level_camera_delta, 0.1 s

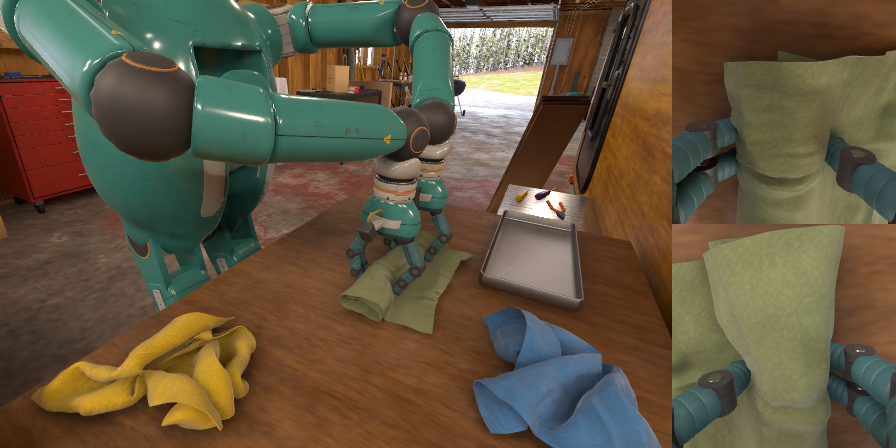R 84 321 494, -3 100 2, -85 -3 52, 38, tips 0 -28 144, 12 25 146, -12 29 146. L 156 320 604, -2 100 1, 85 2 -53, 45, tips 0 32 145, 12 -30 146, -12 -31 146. Base. Camera 1138, 1 41 91, 100 -3 0

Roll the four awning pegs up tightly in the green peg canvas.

R499504501500500500485t500529489i500480493m500475492 L499505501501500500486t500468488i500524493m500525493 B500500500
